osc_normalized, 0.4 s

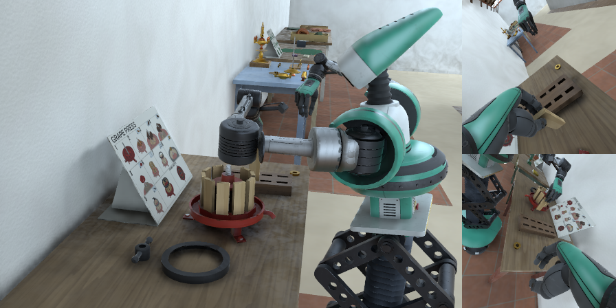R 409 -564 211, 0 -1 -100, 26 97 -1, 28, tips 15 26 125, 23 69 125, 6 68 125, -10 40 66, -21 39 60. L 443 -79 182, 0 0 -100, -27 96 0, 7, tips 16 -39 125, 21 -62 126, 4 -61 126, -10 -40 67, -22 -39 60. Base. Camera -129 1407 697, 38 -87 -32, -91 -42 4

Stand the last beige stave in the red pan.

[0.000, 0.000, 0.000, 0.000, 0.000, 0.000, 0.42, 0.000, 0.000, 0.000, 0.000, 0.000, 0.000, 0.000, 0.000, 0.000, 0.000, 0.000, 0.000, 0.000, 0.000, 0.000, 0.125, 0.522, 0.013, -0.001, -0.006, -0.037, 1.00, 0.000, 0.000, 0.000, 0.000, 0.000, 0.000, 0.000, 0.000, 0.000, 0.000, 0.000, 0.000, 0.000, 0.000, 0.000, 0.000, 0.000, 0.000]
